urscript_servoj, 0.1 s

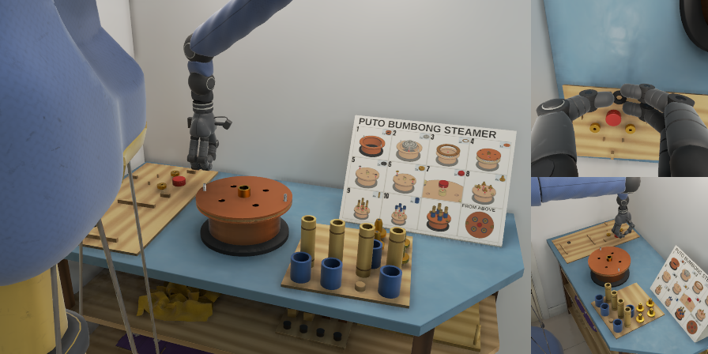R joints 85 22 -119 79 -58 0 -20, 831 -127 84, 1 0 -100, -98 19 -1, 10, tips 0 -20 159, 15 11 160, -15 16 160. Torso joints 908. Base. Camera -616 -450 696, 91 9 -40, 10 -100 0
servoj([1.4844, 0.3815, -2.0839, 1.3858, -1.0187, 0.0029, -0.3521])
rq_move(238)
set_thumb([0.000, -0.020, 0.159])
set_index([0.015, 0.011, 0.160])
set_middle([-0.015, 0.016, 0.160])
set_torso([0.908])
set_base([0.000, 0.000, 0.0000])

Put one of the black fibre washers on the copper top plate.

servoj([1.5050, 0.4754, -2.0619, 1.5077, -1.0539, -0.0290, -0.1625])
rq_move(255)
set_thumb([0.000, -0.017, 0.157])
set_index([0.015, 0.009, 0.159])
set_middle([-0.015, 0.013, 0.159])
set_torso([0.906])
set_base([0.000, 0.000, -0.0001])
